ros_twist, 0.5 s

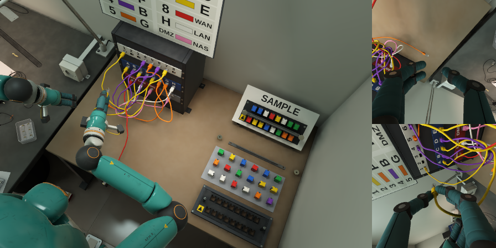R 511 54 298, 88 43 -20, -29 16 -94, 12, tips 0 -8 145, 12 10 145, -12 33 146. L 460 204 205, 40 -3 -92, -41 89 -21, 31, tips 0 25 145, 12 -24 147, -12 -24 146. Base. Camera 162 -395 1171, 40 17 -90, 46 -89 3

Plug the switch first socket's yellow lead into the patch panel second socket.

right_twist: {linear: {x: 0.203, y: 0.019, z: 0.004}, angular: {x: 0.48, y: 0.30, z: -0.40}}
right_gripper: {position: 0.000}
right_thumb: {thumb_x: 0.000, thumb_y: 0.000, thumb_z: 0.000}
right_index: {index_x: 0.000, index_y: 0.000, index_z: 0.000}
right_middle: {middle_x: 0.000, middle_y: 0.000, middle_z: 0.000}
left_twist: {linear: {x: 0.066, y: 0.077, z: -0.013}, angular: {x: 0.39, y: -0.48, z: -0.93}}
left_gripper: {position: 0.031}
left_thumb: {thumb_x: 0.000, thumb_y: 0.000, thumb_z: 0.000}
left_index: {index_x: 0.000, index_y: 0.000, index_z: 0.000}
left_middle: {middle_x: 0.000, middle_y: 0.000, middle_z: 0.000}
cmd_vel: {linear: {x: 0.000, y: 0.000}, angular: {z: 0.000}}
